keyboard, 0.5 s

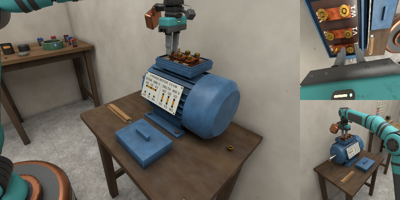R 84 178 672, 0 100 0, -70 1 -72, 28. Base. Camera 489, -1 52 86, 100 1 0

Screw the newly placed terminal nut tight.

> r1 e1 x28
